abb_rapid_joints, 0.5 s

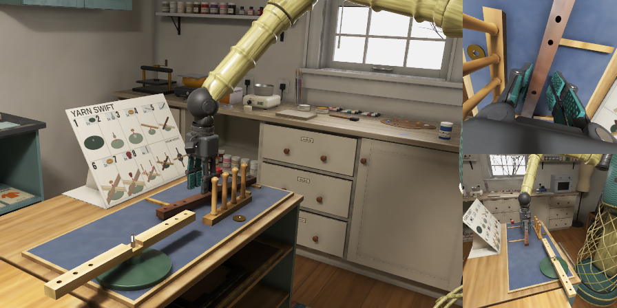R joints 108 32 31 92 -69 -43 -24, 768 -281 75, 0 -1 -100, 91 -41 0, 40. Torso joints 845. Base. Camera 376 867 525, 25 -93 -28, -96 -27 4
MoveAbsJ [107.9,31.8,31.2,91.5,-68.9,-43.1,-23.7], vmax, fine, tool0;
g_MoveTo 39.9;
Set_torso [844.7];
Set_base [0.0,0.0,0.0];

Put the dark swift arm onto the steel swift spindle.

MoveAbsJ [106.0,31.0,30.9,90.3,-69.0,-41.7,-23.6], vmax, fine, tool0;
